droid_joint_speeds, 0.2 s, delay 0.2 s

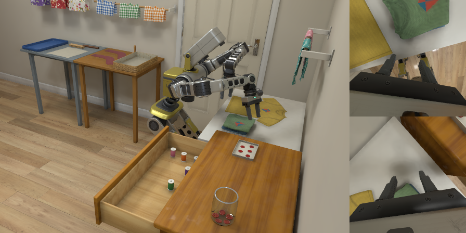R joints 118 37 -104 96 -92 89 83, 524 -200 908, 37 -20 -91, -46 -89 1, 59. L joints 127 14 -96 109 -55 82 -118, 301 -14 911, 0 0 -100, -47 -88 0, 61. Torso joints 217. Base. Camera 740 -1709 1644, -37 80 -46, 89 45 5

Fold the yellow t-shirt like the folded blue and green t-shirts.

[0.00, 0.00, 0.00, -0.01, 0.00, 0.00, 0.00, 0.46, 0.00, 0.01, 0.00, 0.00, 0.00, 0.00, -0.01, 0.45, 0.000, 0.021, 0.000, 0.54]
